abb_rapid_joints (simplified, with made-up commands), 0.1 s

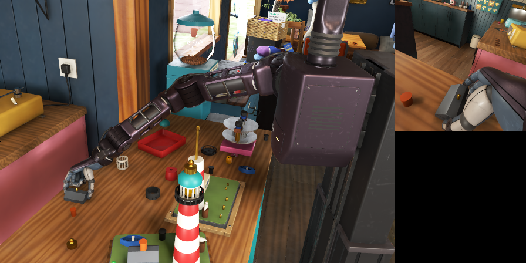R joints 69 28 -100 63 48 -24 86, 650 -90 14, 10 46 -88, 98 -21 0, 40, tips 12 3 104, 12 75 105, 5 37 62, -9 34 55, -18 32 50. Torso joints 739. Base. Camera 313 762 652, 0 -90 -44, -100 -2 5
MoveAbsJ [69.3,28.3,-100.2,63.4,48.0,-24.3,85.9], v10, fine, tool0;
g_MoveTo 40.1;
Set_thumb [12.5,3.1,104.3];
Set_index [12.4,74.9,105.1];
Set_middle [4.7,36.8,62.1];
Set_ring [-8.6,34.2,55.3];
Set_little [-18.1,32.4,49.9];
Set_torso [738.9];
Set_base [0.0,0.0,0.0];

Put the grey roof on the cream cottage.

MoveAbsJ [69.4,28.5,-100.2,63.6,48.1,-24.4,85.8], v10, fine, tool0;
g_MoveTo 24.3;
Set_thumb [13.5,19.1,104.3];
Set_index [13.4,57.9,105.1];
Set_middle [5.7,36.8,59.1];
Set_ring [-8.6,34.2,53.2];
Set_little [-17.1,33.2,47.9];
